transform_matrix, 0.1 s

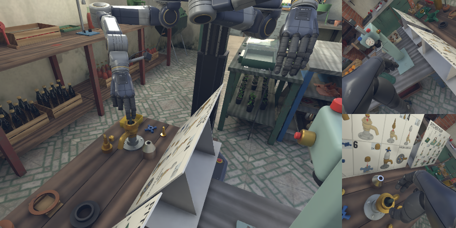R 543 -138 157, 0 0 -100, 77 64 0, 46, tips 15 17 124, 24 77 126, 6 77 125, -10 40 66, -22 40 59. L 422 293 375, 0 0 -100, -100 0 0, 96, tips 15 12 123, 21 -106 124, 4 -106 125, -13 -107 122, -28 -104 102. Base. Camera 1022 224 546, -76 -32 -56, -41 91 4
right matrix: -0.643 0.766 0.001 0.543 0.766 0.643 0.002 -0.138 0.001 0.002 -1.000 0.157; gripper: 0.046; thumb: 0.015 0.017 0.124; index: 0.024 0.077 0.126; middle: 0.006 0.077 0.125; ring: -0.010 0.040 0.066; little: -0.022 0.040 0.059
left matrix: 0.001 -1.000 -0.002 0.422 -1.000 -0.001 0.002 0.293 -0.002 0.002 -1.000 0.375; gripper: 0.096; thumb: 0.015 0.012 0.123; index: 0.021 -0.106 0.124; middle: 0.004 -0.106 0.125; ring: -0.013 -0.107 0.122; little: -0.028 -0.104 0.102
base: 0.000 0.000 0.000

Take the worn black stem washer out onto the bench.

right matrix: -0.643 0.766 0.000 0.542 0.766 0.643 0.002 -0.139 0.002 0.002 -1.000 0.150; gripper: 0.041; thumb: 0.015 0.021 0.124; index: 0.024 0.072 0.126; middle: 0.006 0.073 0.125; ring: -0.010 0.040 0.065
left matrix: 0.000 -1.000 -0.003 0.422 -1.000 0.000 0.002 0.293 -0.002 0.003 -1.000 0.374
